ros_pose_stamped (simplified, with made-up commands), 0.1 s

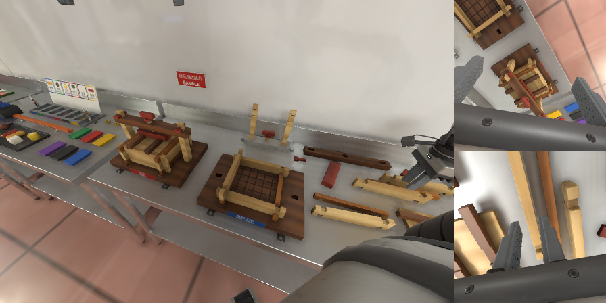R 147 -699 76, 0 1 -100, 70 -71 0, 22. L 402 -38 504, 0 0 -100, 0 100 0, 110. Base. Head -25 42. Camera 115 -36 488, 67 -32 -67, -42 -91 0
right_pose: {position: {x: 0.1468, y: -0.6993, z: 0.0759}, orientation: {x: -0.925, y: -0.379, z: 0.000, w: 0.003}}
right_gripper: {position: 0.0224}
left_pose: {position: {x: 0.4020, y: -0.0382, z: 0.5039}, orientation: {x: -0.001, y: 1.000, z: 0.000, w: 0.000}}
left_gripper: {position: 0.1100}
base: {forward: 0.0000, left: 0.0000, turn_left: 0.000}
head: {pan: -0.438, tilt: 0.732}

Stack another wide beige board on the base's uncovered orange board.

right_pose: {position: {x: 0.1620, y: -0.6842, z: 0.0553}, orientation: {x: -0.925, y: -0.380, z: 0.001, w: 0.002}}
left_pose: {position: {x: 0.4022, y: -0.0379, z: 0.5037}, orientation: {x: -0.001, y: 1.000, z: 0.000, w: 0.000}}
